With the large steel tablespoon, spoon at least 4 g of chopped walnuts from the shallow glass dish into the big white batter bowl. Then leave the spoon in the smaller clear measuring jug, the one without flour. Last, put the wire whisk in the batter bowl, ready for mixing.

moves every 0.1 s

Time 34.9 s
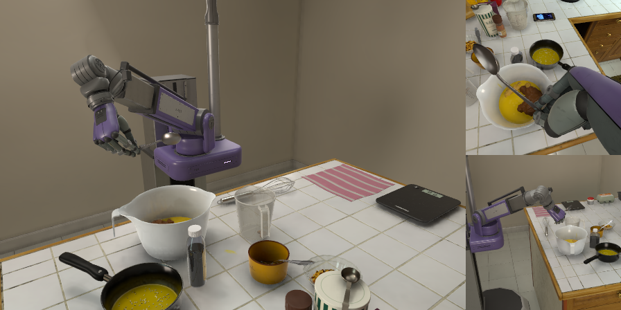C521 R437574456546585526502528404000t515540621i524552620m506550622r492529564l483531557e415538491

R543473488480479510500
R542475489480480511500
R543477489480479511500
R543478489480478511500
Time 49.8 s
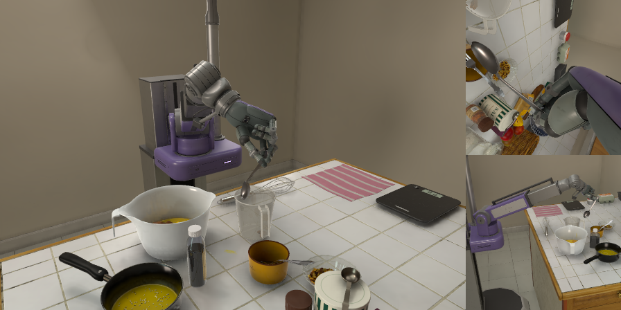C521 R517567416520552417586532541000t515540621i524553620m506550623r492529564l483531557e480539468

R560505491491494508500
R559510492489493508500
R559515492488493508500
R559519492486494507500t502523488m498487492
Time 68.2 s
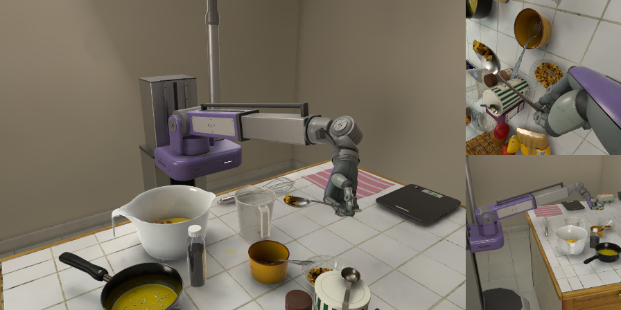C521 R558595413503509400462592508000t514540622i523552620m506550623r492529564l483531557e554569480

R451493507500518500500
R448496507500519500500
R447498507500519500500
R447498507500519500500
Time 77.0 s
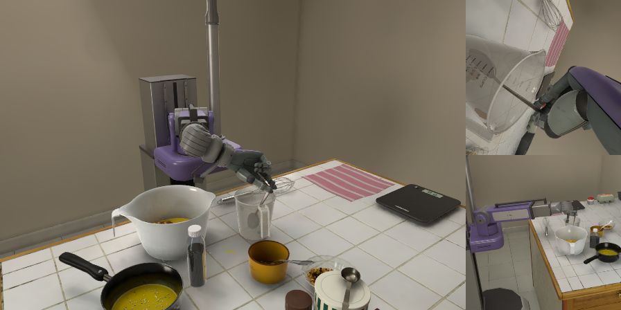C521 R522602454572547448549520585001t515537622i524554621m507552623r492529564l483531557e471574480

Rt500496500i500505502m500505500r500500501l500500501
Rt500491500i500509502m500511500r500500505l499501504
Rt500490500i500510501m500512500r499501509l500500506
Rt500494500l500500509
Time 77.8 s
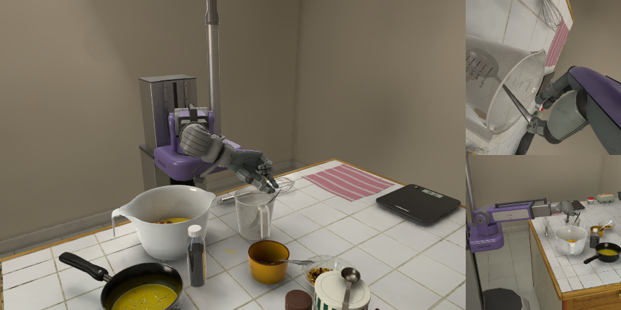C521 R522602454572547448549520585022t515529622i524566623m507566622r491531577l482532569e471574480

hold
hold
R498497502
R495494503
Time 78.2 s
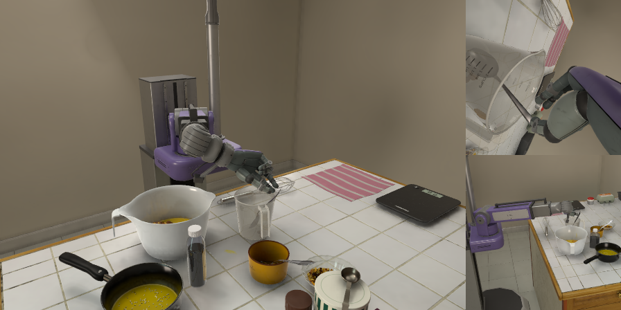C521 R522602454572547448548520585022t515529622i524566623m507566622r492531578l482532570e471573480

R492490506
R490487507
R491489507
R493492505
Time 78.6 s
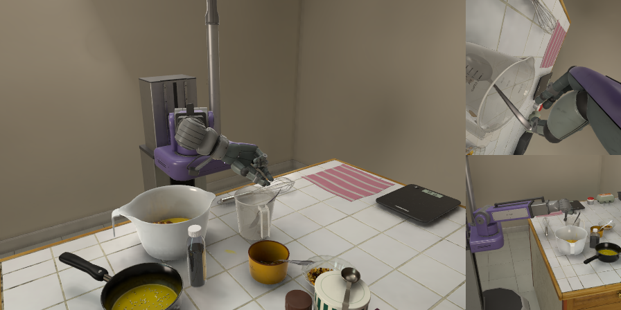C521 R518598457571547448549520585022t515529622i524566623m507566622r492531578l482532570e468570483

hold
hold
hold
R500497500
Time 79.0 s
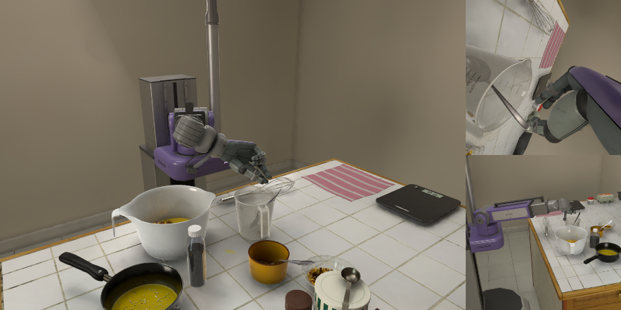C521 R518597457571547448549520585022t515529622i524566623m507566622r492531578l482532570e467569483

R499492501e500492500
R499485501e500485501
R499478500e500478500
R500473500e501474500
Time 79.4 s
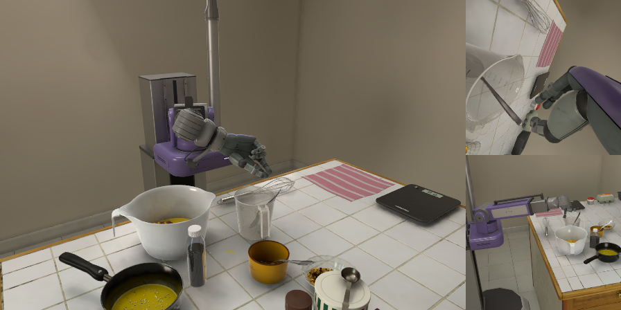C521 R518591457572547448549520585022t515529622i524566623m507566622r492531578l482532570e467564483

R500471501e501473500
R500474501e500475501
R499481500e500481500
R499481500e500481500
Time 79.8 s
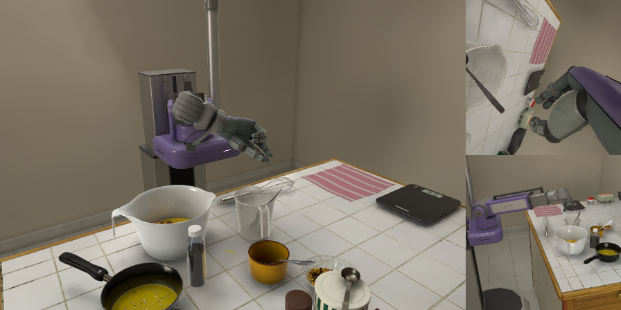C521 R518580457571547448548520585022t515529622i524566623m507566622r492531578l482532570e467553483

R500480501e500480501
R500477501e500477500
R500478500e500478500
R499481500e500481500
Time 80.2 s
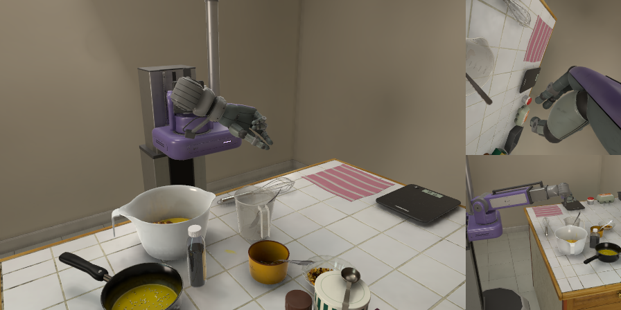C521 R518571457572547448549520585022t515529622i524566623m507566622r492531578l482532570e467544483

R499489501e500488501
Re501496501
hold
hold
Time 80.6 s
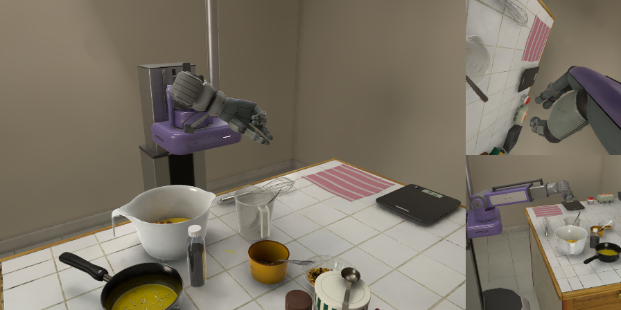C521 R518569457571547448549520585022t515529622i524566623m507566622r492531578l482532570e467542483

hold
hold
R499494504500499504500i500501500
R499490510499498509500t500496500i500504500m500504501
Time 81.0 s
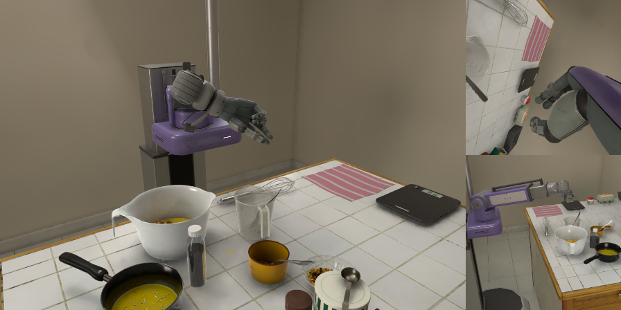C521 R518568458571549449548521585022t515529622i524566623m507566622r492531578l482532570e468540484

R498488520498495515500t500493500i500509500m500508501
R497490530496493520500t500493500i500508500
R497502537493490523500
R496516540490488523500i500501499
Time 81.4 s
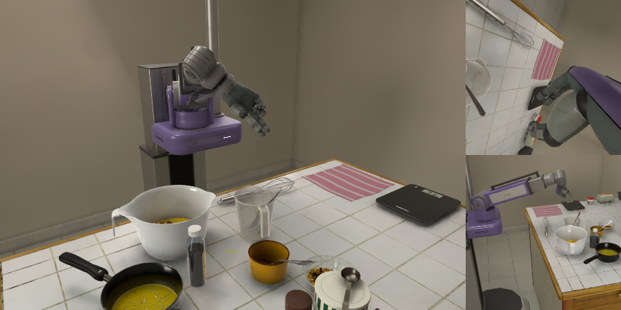C521 R516566469561563451532537587037t515522622i524574624m507574623r492531578l482532570e475530492

R496528538491488523500
R496535535493489523500
R497540530496490524500
R498543528500490525500
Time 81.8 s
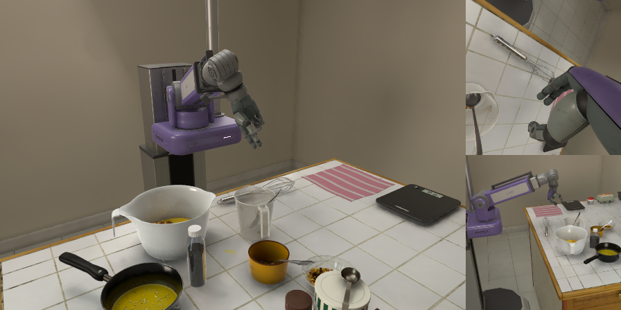C521 R514581484546575452502553585038t515521622i524574623m507574623r492531578l482532570e486535507

R500545524503492525500
R500545521505493525500
R500547518508494523500
R500547516509495521500
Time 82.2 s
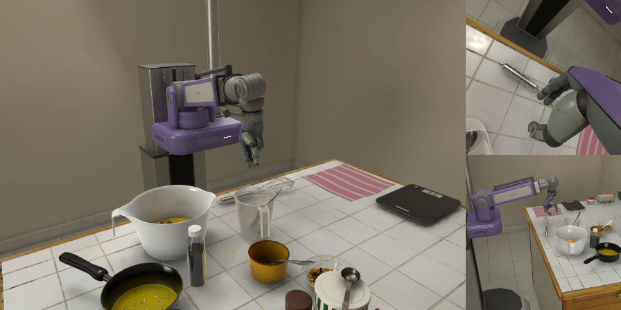C521 R513601493521590461475543586038t515521622i524574623m507574623r492531578l482532570e501548511

R499537512507496516500
R499525508505497510500
R499511504503499505500
hold
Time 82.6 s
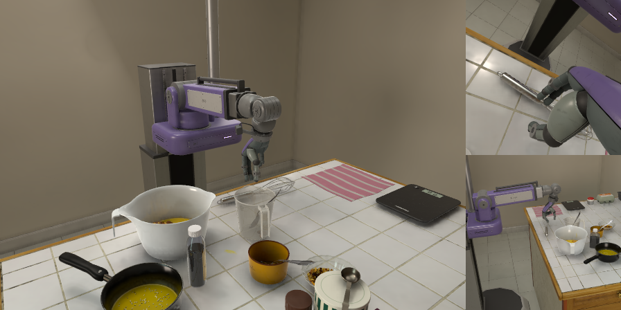C521 R513613497507595469464532588038t515521622i524574623m507574623r492531578l482532570e509559511

hold
R498504502501500500500
R497509505502500501500
R495514508504500502500
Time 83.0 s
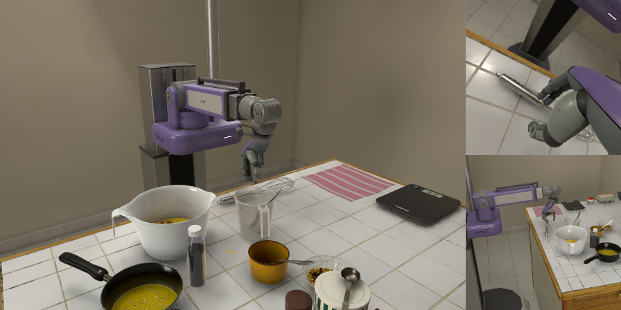C521 R512615498506595470464530588038t515521622i524574623m507574623r492531578l482532570e509560511

R494518510504500502500
R493520510505500502500
R493520510505500502500t500502500i500499500m499498499
R494518508503500502500t500503499m499497499
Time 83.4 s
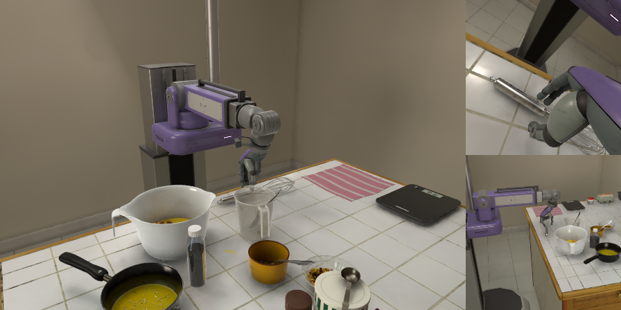C521 R510624503502597477463523590037t515522622i524574623m507573623r492531578l482532570e508568512

R496516506502500501500t501510498i500496500m500494499r500500498l500500499
R497514504t500501500i500498500m500499500r499500500l500501501
R498513503t500505500i500497500m500498500r500500499l501500500
R498510502t499496501i500501500m500502500r500500501l500500501
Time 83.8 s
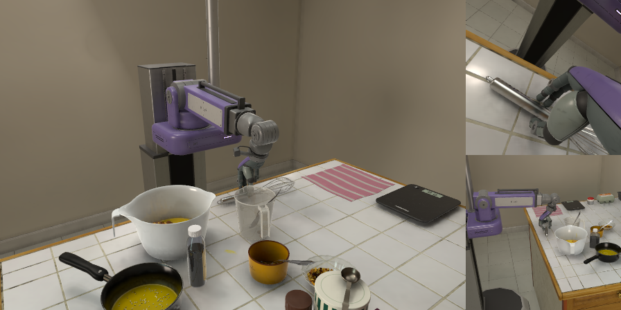C521 R508630505501598478463521591029t515527622i524571623m506570623r491531578l482532570e508574513

R499507501i500501500l500500501
Ri500501500
hold
R499500500
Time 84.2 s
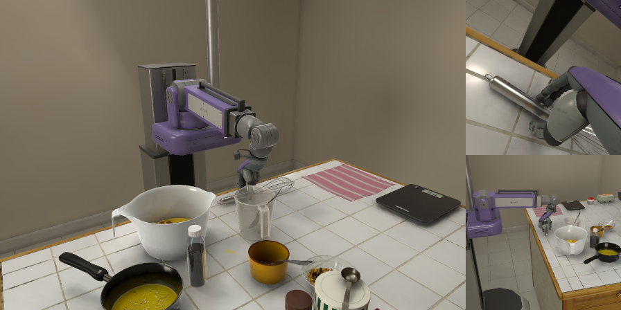C521 R508632505501598478463521591033t515524622i524572623m506571622r491531579l482532570e508575513

hold
hold
Rt500504500i500497500m500498501
Rt500506500i500496500m500497501
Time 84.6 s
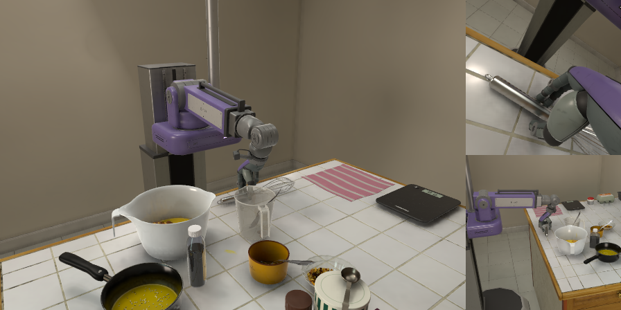C521 R508632505502598478463521591031t515525622i524571623m506570622r491531579l482532570e508575513

Ri500495500m500496500
Rt500505500i500495500m500495500
Rt500504500i500495500m500495500
Rt500504500i500495500m500495500
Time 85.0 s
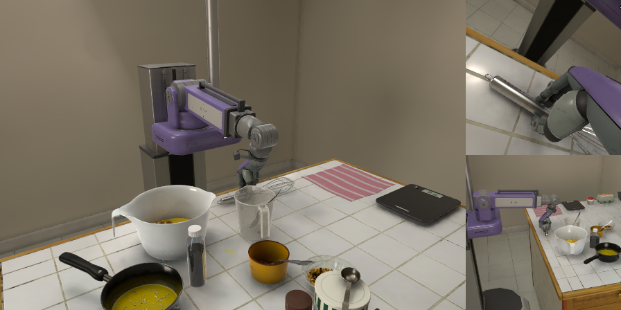C521 R508632505502598478463521591019t515531622i524565623m506564623r491531579l482532570e508575513

Rt500505500i500495499m500495500
Rt500500499i500499500m500495500
Rt501505498i499498499m500499499r500500499
Rt502514495i499493499m500496498r500499496l501500498
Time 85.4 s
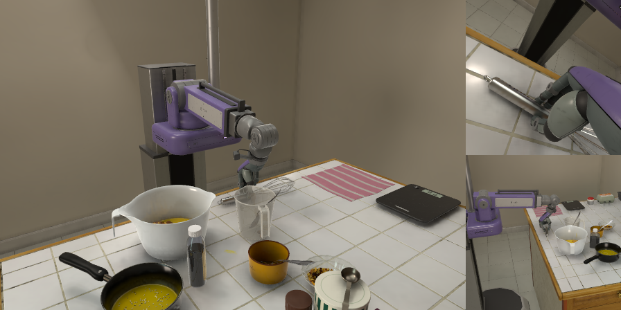C521 R508632505502598478463521591016t515531622i524563623m506561623r491531578l482532570e508575513

Rt503522491i498489497m499492495l502499496
Rt503523491i498488497m499489495r500499496
Ri498488497r500499496l502499496
Rr500499496l501499496
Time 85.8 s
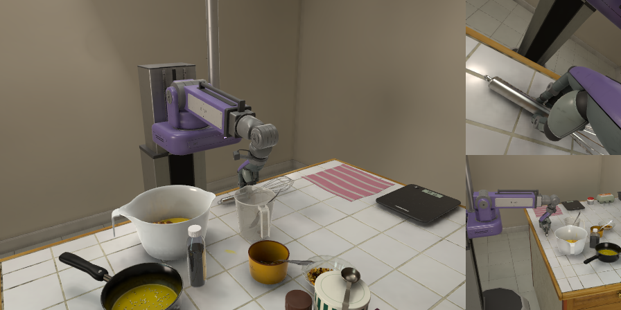C521 R508632505501598478463521591013t515534622i523562623m506561622r492530574l483531566e508575513

Rr500499496l501499496
Rr500499496l501500496
Rr500499496l501500497
R499498500t502521491r500499496l501500497
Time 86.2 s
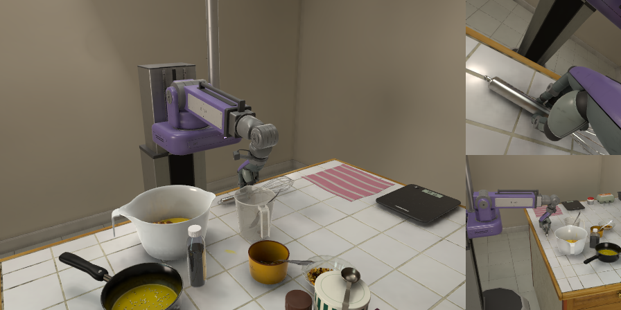C521 R508632505501598478463521591013t515534622i523562623m506560622r492529570l484530560e508575513

R500495500r500499496l500500498
R500490499
R501483496499500500500r500500496l500501499
R503476494498500499500
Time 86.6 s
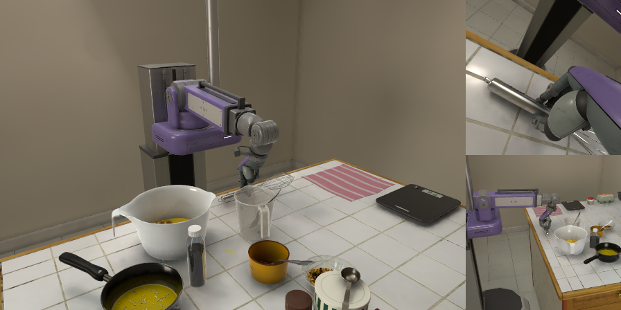C521 R509629504501597478463521590013t514534622i523562623m506560622r492528566l483530558e508572512

R505471491496500498500
R506469487494500497500
R503467484493501497500
R497465481491503499500
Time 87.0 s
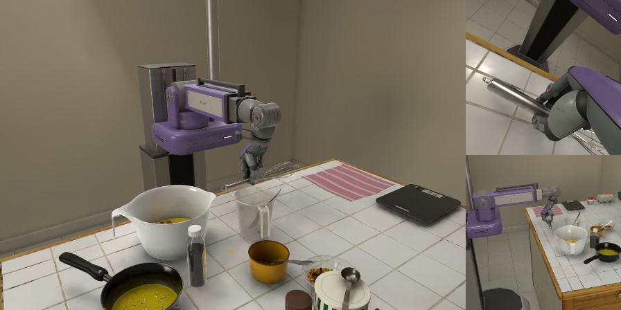C521 R511615499505595471464529589013t514534622i523562623m506560622r492528565l483531557e508561511

R487464478489505501500
R478464476488507503500
R471465474487508505500
R467466473486509507500
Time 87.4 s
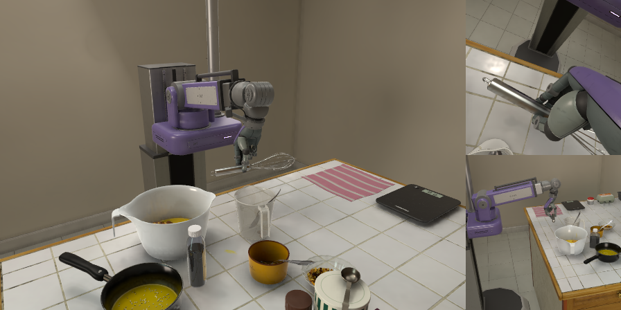C521 R503600488498589455471543586013t514534622i523562623m506560622r492528565l483531557e503548509

R465468473487510508500
R463470472488510508500
R462472473489510508500
R460474475490511508500
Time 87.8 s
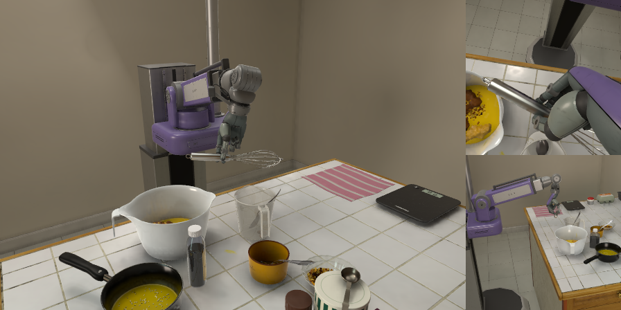C521 R488587476482579442478554581013t514534622i523562623m506560622r492528565l483531557e496539505

R459477476492511508500
R458479477492511508500
R454481478492512509500
R451483480493513509500
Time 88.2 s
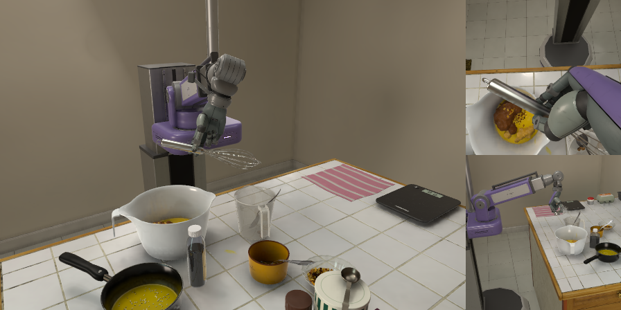C521 R469578466464570438485561578013t514534622i523562623m506560622r492528565l483531557e487534498

R449486481493514510500
R446489483492514511500
R446494486492514511500
R449499489492514511500
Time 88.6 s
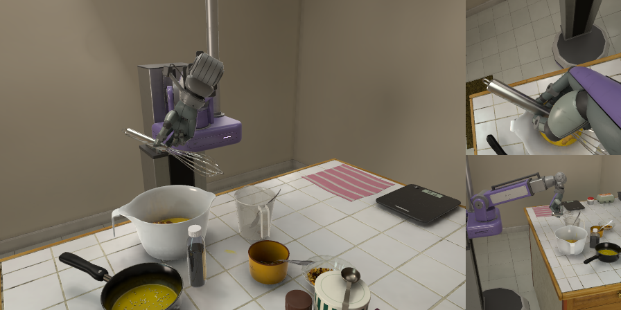C521 R447573458443557441491567573012t514534622i523562623m506561622r492528565l483531557e476534490

R461502493493511510500
R474504496495508507500
R487503499497504504500
hold
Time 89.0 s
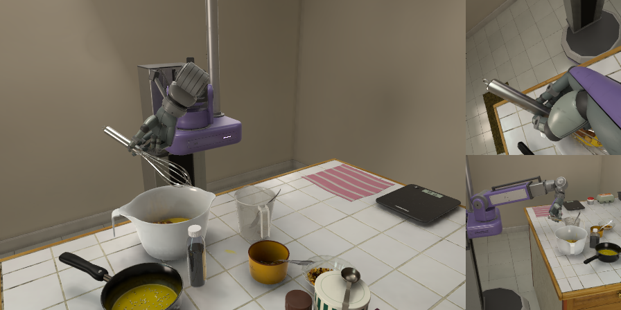C521 R434573456430546445493572569012t514534622i523562623m506561622r492528565l483531557e470538487

hold
Rt504521491m500491496r500501498
hold
R500504499502501500500
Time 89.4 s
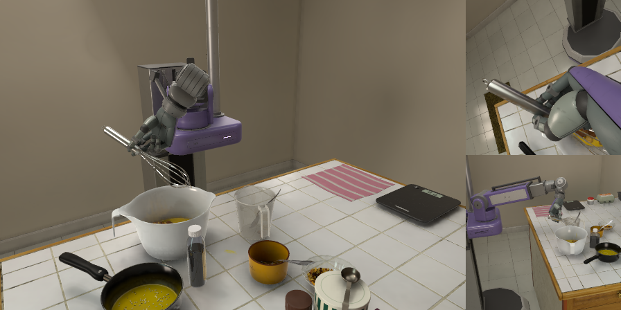C521 R434573456430545444492572569012t514534622i523562623m506561622r492529564l483531557e470538487

R500513496505502501500
R501523493507502503500
R502531492509502504500
R505533493509502504500
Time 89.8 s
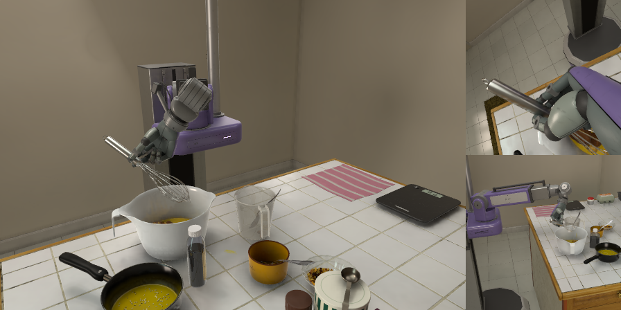C521 R434582454427548451492565575012t514534622i523562623m506561622r492529564l483531557e472547480

R507532494506502503500
R507527496502501503500
R507522498501500502500
R506517499
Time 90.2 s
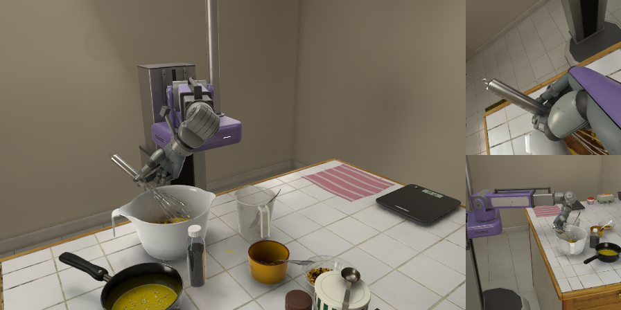C521 R437595452424546455490560579012t514534622i523562623m506561622r492529564l483531557e476558476

R505515499
R504512499
R503509499
R501505500
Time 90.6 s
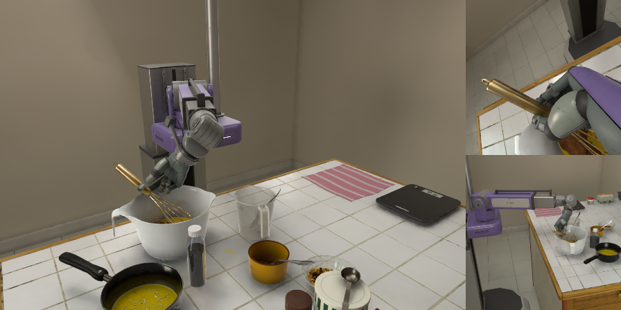C521 R439600451424547455490560579012t514534622i523562623m506561622r492529564l483531557e478563475

hold
hold
hold
hold
